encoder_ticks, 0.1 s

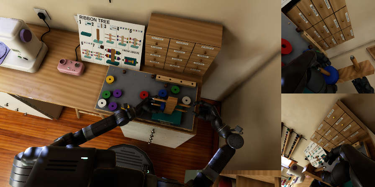R joints -1 27 34 97 107 -79 23, 395 -339 214, 7 100 -2, 99 -8 -7, 28, tips 15 25 125, 24 69 126, 7 68 125, -10 40 66, -21 39 59. L joints 19 9 -55 91 27 -7 96, 411 -181 132, -2 -99 11, -98 5 20, 55, tips 14 -11 124, 24 -81 126, 6 -81 125, -10 -42 58, -22 -41 52. Torso joints 319. Base. Camera 77 -132 1059, 38 7 -92, 18 -98 0
2037,2350,2436,3151,3265,1154,2305,28,15,25,125,24,69,126,7,68,125,-10,40,66,-21,39,59,2270,2153,1423,3088,2353,1973,3144,55,14,-11,124,24,-81,126,6,-81,125,-10,-42,58,-22,-41,52,319,0,0,2048

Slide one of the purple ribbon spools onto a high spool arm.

2037,2350,2436,3151,3265,1154,2305,28,15,26,125,24,68,126,7,69,126,-10,40,66,-21,39,59,2270,2153,1423,3088,2353,1973,3144,59,15,-9,124,24,-83,126,6,-84,125,-10,-41,63,-21,-40,56,319,0,0,2048
